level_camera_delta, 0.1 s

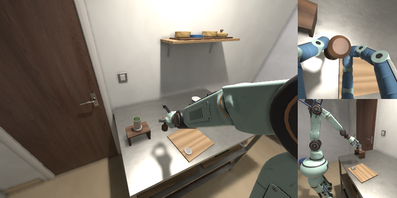R 122 474 479, -10 70 70, 99 -1 14, 22, tips 0 -41 147, 7 5 145, -7 5 145. Base. Camera 733, 0 55 83, 100 0 0

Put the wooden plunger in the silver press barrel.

R450474510500488501485t500514497i497491496m504491495 B500500500
